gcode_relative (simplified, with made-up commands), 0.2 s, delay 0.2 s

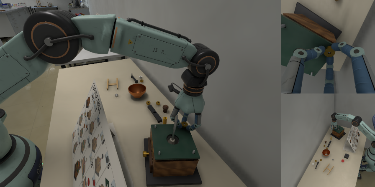R 601 -176 903, 0 0 -100, 95 -32 0, 19, tips 0 -15 146, 21 5 146, -10 12 146. Base. Camera 316 -457 1303, 30 76 -57, 93 -37 -1

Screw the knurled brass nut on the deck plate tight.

G91 G1 X-0.3 Y0.6 Z-0.1 A0.1 B0.0 C-16.0 S3.6
M100 (middle) -1.0 -2.8 0.0
